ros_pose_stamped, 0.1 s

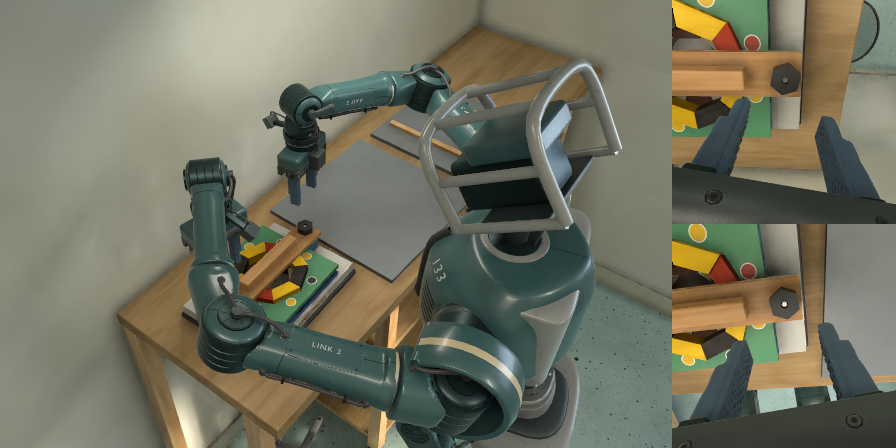R 462 -185 212, 0 1 -100, -11 -99 -1, 52. L 518 58 211, 0 0 -100, 43 90 0, 52. Base. Camera 6 758 1139, 27 -66 -70, -93 -38 0
right_pose: {position: {x: 0.4621, y: -0.1848, z: 0.2121}, orientation: {x: -0.998, y: 0.056, z: 0.001, w: 0.003}}
right_gripper: {position: 0.0520}
left_pose: {position: {x: 0.5180, y: 0.0575, z: 0.2109}, orientation: {x: -0.219, y: -0.976, z: 0.001, w: 0.000}}
left_gripper: {position: 0.0519}
base: {forward: 0.0000, left: 0.0000, turn_left: 0.000}

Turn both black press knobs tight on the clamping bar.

right_pose: {position: {x: 0.4622, y: -0.1848, z: 0.2280}, orientation: {x: -0.998, y: 0.057, z: 0.002, w: 0.002}}
left_pose: {position: {x: 0.5179, y: 0.0577, z: 0.2269}, orientation: {x: -0.219, y: -0.976, z: 0.000, w: 0.001}}
base: {forward: 0.0001, left: -0.0001, turn_left: 0.000}
